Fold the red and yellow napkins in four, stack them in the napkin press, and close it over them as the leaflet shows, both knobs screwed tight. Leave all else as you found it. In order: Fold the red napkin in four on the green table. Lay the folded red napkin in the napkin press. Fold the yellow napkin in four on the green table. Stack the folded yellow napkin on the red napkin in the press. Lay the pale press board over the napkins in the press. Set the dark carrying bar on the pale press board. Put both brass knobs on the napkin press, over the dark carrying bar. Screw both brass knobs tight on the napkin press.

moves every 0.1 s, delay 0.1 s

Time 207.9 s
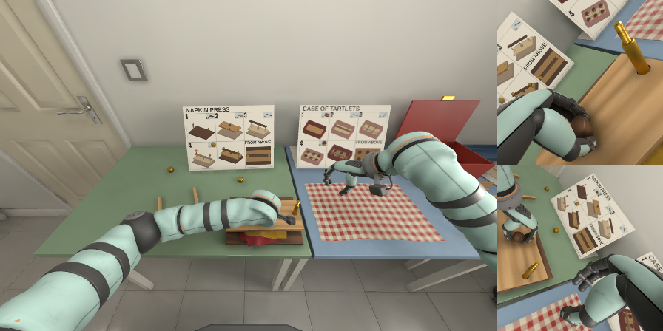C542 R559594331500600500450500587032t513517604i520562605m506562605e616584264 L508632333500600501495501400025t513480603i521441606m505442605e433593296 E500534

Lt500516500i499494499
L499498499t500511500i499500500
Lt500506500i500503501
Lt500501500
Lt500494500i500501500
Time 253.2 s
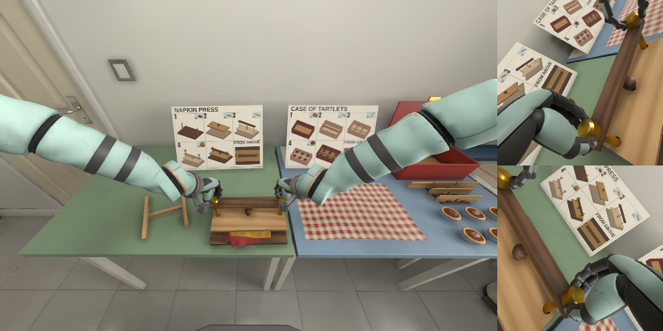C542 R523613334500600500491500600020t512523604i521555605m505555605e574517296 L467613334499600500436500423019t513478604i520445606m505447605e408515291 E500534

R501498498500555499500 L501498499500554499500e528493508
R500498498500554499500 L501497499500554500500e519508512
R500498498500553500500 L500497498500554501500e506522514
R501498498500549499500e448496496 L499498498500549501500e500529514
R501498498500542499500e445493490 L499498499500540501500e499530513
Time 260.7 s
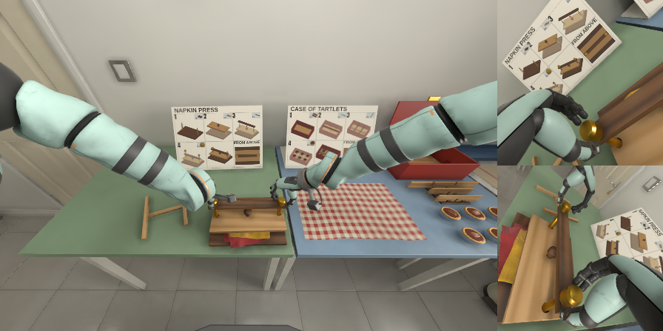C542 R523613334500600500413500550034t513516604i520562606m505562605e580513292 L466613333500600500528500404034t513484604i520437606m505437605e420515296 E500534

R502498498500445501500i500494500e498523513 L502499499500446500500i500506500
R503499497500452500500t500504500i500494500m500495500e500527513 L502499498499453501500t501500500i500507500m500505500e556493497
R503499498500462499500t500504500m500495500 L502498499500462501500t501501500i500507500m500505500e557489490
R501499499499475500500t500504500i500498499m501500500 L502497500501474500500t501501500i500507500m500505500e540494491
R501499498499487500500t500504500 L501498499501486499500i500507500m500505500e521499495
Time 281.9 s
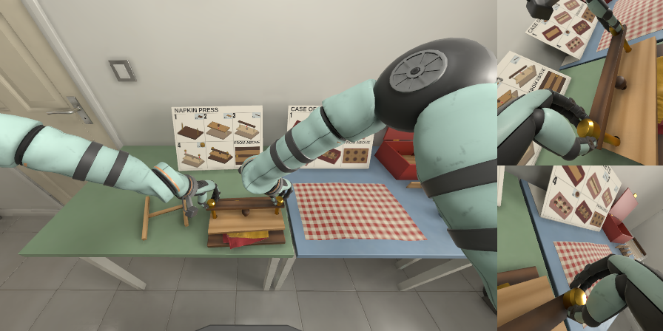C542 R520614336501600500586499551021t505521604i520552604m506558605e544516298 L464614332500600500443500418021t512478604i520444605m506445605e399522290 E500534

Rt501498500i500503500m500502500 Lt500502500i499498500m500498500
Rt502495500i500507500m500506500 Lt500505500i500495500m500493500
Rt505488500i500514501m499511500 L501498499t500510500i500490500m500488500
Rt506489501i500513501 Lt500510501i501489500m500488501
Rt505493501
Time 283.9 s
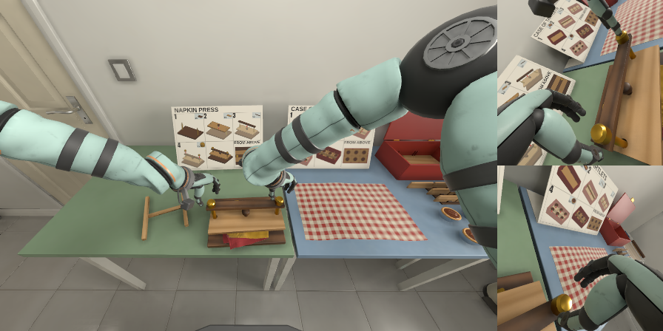C542 R522604335500600500582499557048t512509604i521569605m505570605e550508294 L463604332500600500443500418048t512491605i520430606m506430605e399514285 E500534

R522487490500475500500 L484486492500499500500e481499484
R524490490500472500500 L481490493500498501500e479503484
R525492490500471500500 L480492493e479505484
R526493489499471500500e564509486 L480492492499498500500e479506482
R526492489499471500500e570518481 L481491491e479507481
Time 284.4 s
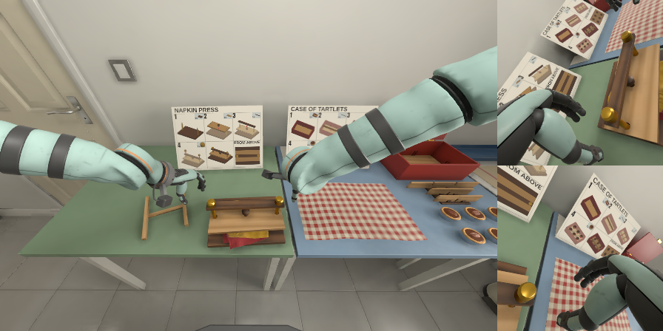C542 R534599331500600501547499588048t512509604i521569605m505570605e571505290 L453599328500600500445500416048t512491605i520430606m506430605e389515277 E500534

R526491490500471500500e565518474 L481491491500499500500e480509480
R526491490500471500500e557515467 L481491492500498501500e482507481
R525492489500470501500 L480491492e484505480
R524492489500470501500e549521458 L480491491500498500500e484507478
R525492490500471500500e540521458 L479492491e484510478
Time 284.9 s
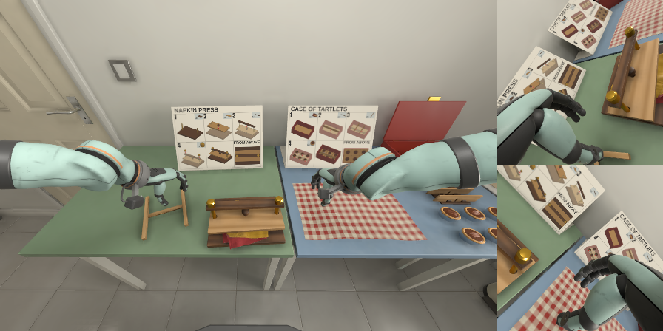C542 R549594325499600500486500599048t512509604i521569605m505570605e610516268 L441594324500600500448500414048t512491605i520430606m506430605e376520262 E500534

R526491490500471499500e531519459 L479492492500498500500e487508479
R524492491500472499500e523517464 L481492493e490506481
R514494495500482500500 L489495495
R504497498
L499499500
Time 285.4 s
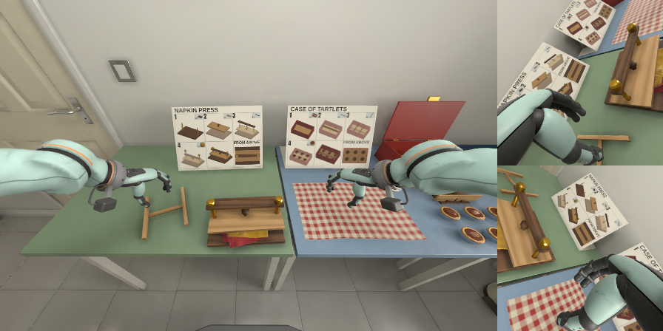C542 R558592322499600500451499587048t512509604i521569605m505570605e620523254 L433592321500600500450500413048t512491605i520430606m506430605e370523254 E500534

hold
hold
hold
hold
hold
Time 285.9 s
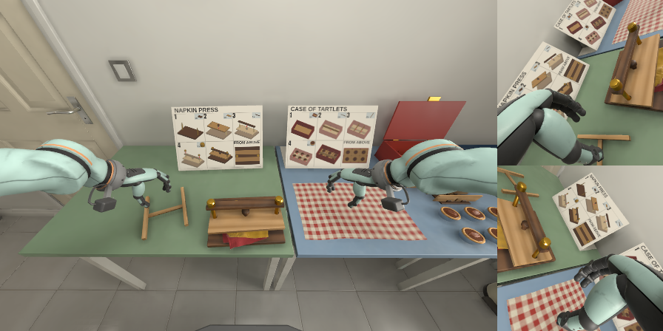C542 R558592322500600500451500587048t512509604i521569605m505570605e621523254 L433592321500600500450500413048t512491605i520430605m506430605e371523254 E500534

hold
hold
hold
hold
hold
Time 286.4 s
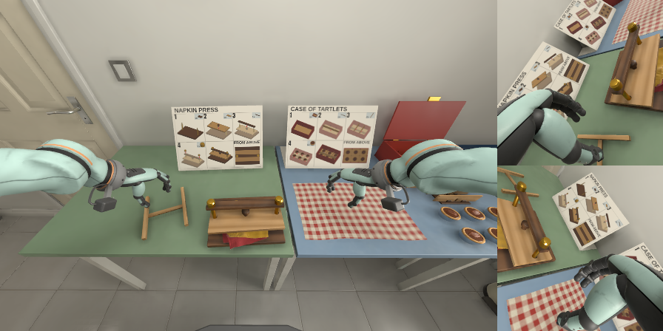C542 R558592322500600500451500587048t512509604i521569605m505570605e621523254 L433592321500600500450500413048t512491605i520430606m506430605e371523254 E500534

hold
hold
hold
hold
hold
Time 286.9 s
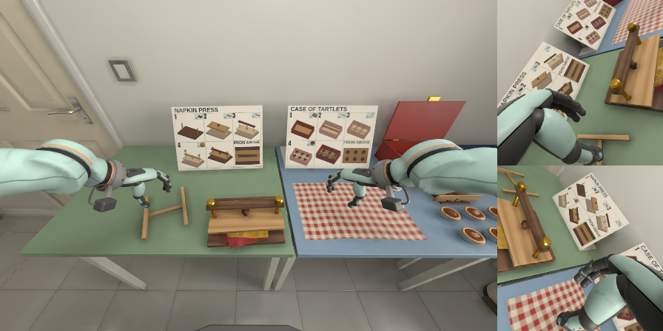C542 R558592322500600500451500587048t512509604i521569605m505570605e621523254 L433592321500600500450500413048t512491605i520430606m506430605e371523254 E500534

done
